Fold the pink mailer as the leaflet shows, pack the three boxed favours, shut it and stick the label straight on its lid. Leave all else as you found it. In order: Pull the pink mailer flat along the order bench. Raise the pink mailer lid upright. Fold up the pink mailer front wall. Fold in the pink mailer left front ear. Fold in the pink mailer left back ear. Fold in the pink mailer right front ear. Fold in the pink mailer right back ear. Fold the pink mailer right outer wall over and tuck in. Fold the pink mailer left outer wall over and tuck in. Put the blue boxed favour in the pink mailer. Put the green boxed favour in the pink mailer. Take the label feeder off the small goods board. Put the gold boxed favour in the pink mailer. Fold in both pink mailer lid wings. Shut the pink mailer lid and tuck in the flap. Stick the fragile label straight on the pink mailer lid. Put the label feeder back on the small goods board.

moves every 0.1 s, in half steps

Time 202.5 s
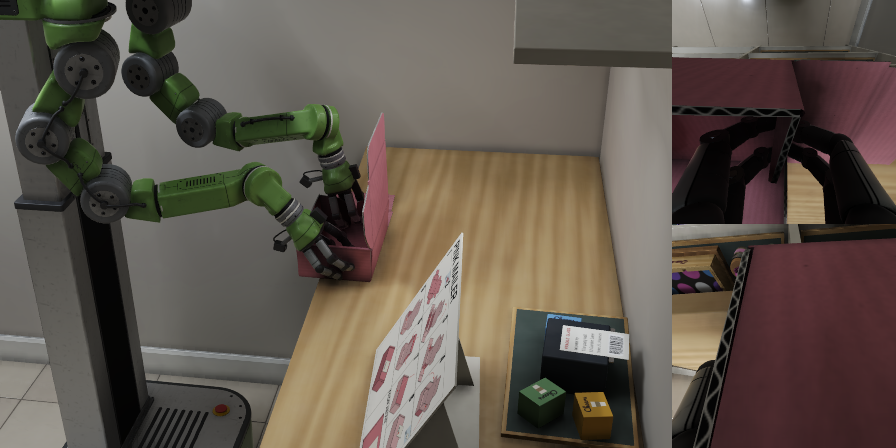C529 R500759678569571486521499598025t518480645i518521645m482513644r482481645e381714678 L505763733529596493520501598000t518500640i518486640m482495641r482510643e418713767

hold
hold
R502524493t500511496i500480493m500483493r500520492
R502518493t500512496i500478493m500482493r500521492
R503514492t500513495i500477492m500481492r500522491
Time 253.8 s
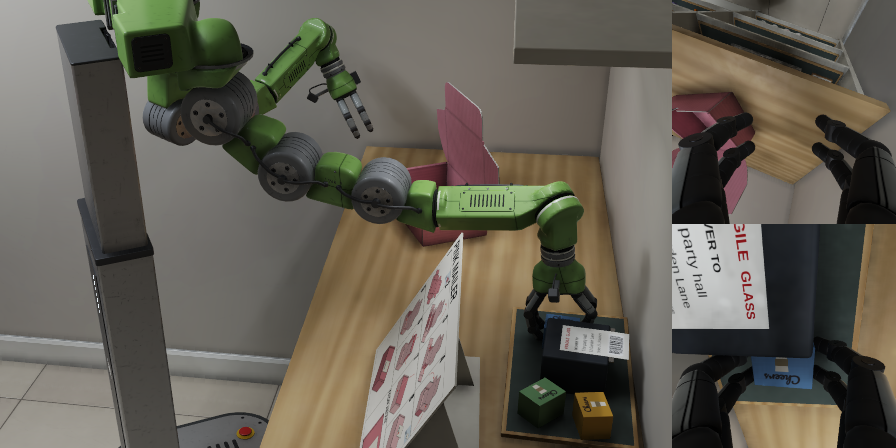C529 R599756612512599497405512527059t518463646i518538647m482537647r482463647e516692632 L511736807541588477496527596070t518543647i518457647m482457647r482543647e435706769

R497496500t500512498i500484497m500484497r500516497
R497484500
R497466500
R497434503
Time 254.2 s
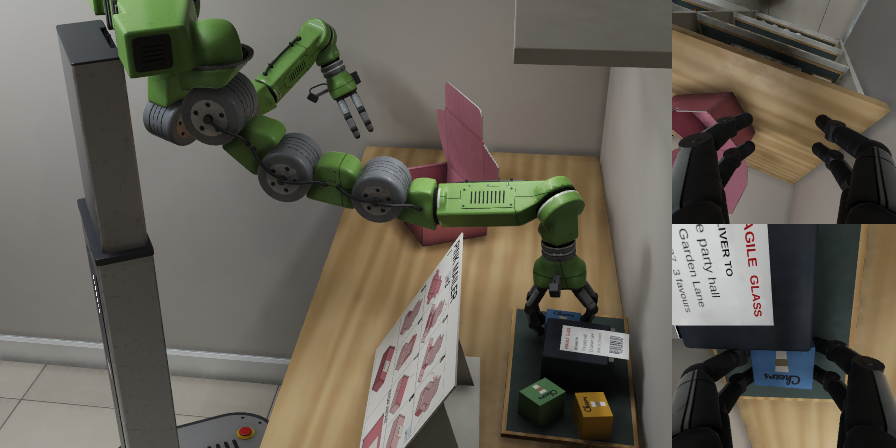C529 R599752612512599497405512527058t518464646i518537647m482537646r482463646e516692632 L511736807541588477496527596070t518543647i518457647m482457647r482543647e435706769

R496406504
R491404517500498500500
R482422536500496500500
R471456566501492501500
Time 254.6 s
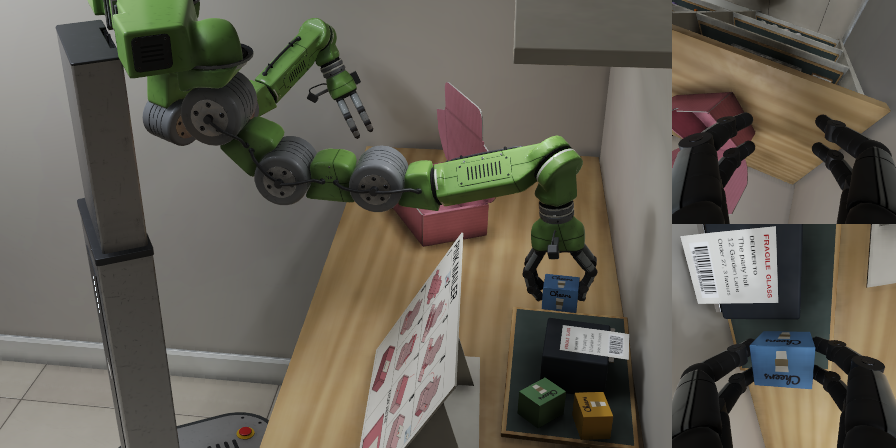C529 R597735617513599497404513526058t518464646i518537647m482537646r482463646e515687634 L511736807541588477496527596070t518543647i518457647m482457647r482543647e435706769

R462482591500490503500
R457496606500488503500
R456498608500488500500e467534553
R457498606501488501500e467530550
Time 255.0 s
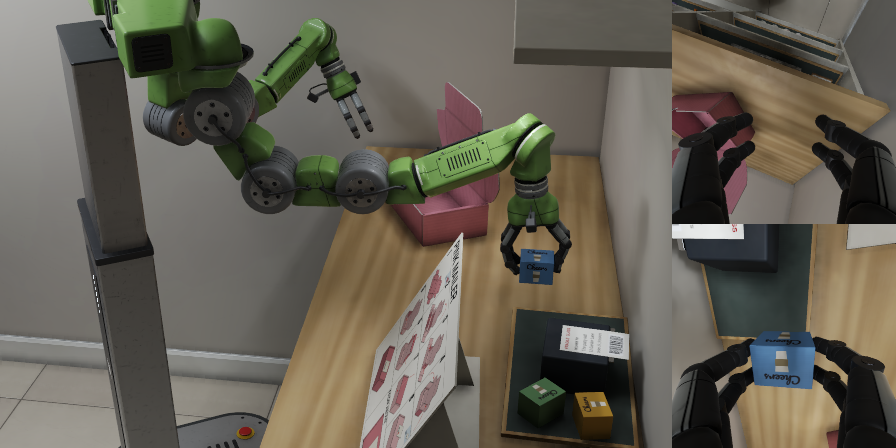C529 R589734638513599498402513518058t518464646i518537647m482537646r482463646e508693643 L511736807541588477496527596070t518543647i518457647m482457647r482543647e435706769

R456500608501488501500
R457498606501488501500
R456502605501488501500
R456500605501486501500
